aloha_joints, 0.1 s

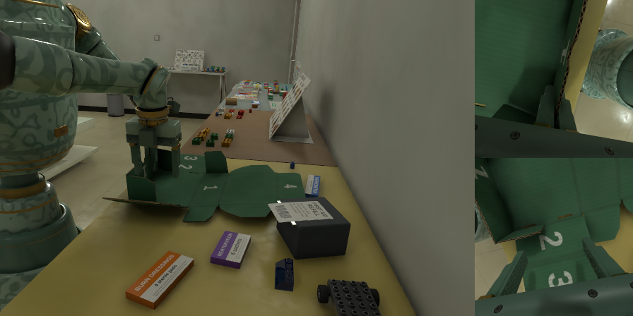R joints 84 37 -93 101 107 -92 5, 472 -140 886, 0 8 -100, 100 -4 0, 80. L joints 44 25 -63 110 83 -115 17, 385 57 812, 4 -16 -99, -100 0 -4, 3. Torso joints 324. Base. Camera 717 -823 1176, -8 94 -33, 99 10 5
[0.767, 0.428, -1.107, 1.922, 1.457, -2.000, 0.289, 0.02, 1.471, 0.639, -1.615, 1.764, 1.864, -1.614, 0.088, 0.73, 0.324, 0.000, 0.000, 0.000]

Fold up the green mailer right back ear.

[0.767, 0.428, -1.105, 1.920, 1.459, -1.998, 0.286, 0.00, 1.462, 0.646, -1.593, 1.595, 1.904, -1.631, -0.067, 0.73, 0.324, 0.000, 0.000, 0.000]
